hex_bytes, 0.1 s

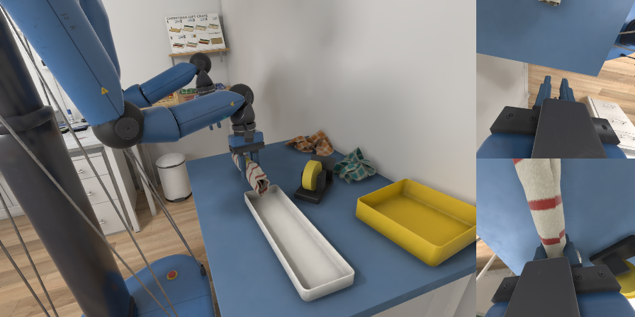R 2 351 644, 4 99 -12, 95 0 30, 28. L -117 266 889, 8 100 2, -96 8 -28, 21. Base. Camera 397, -4 42 91, 100 10 0

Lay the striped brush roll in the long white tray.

7F48007DA7FE8307F8CD2800800800800800800C81800800800
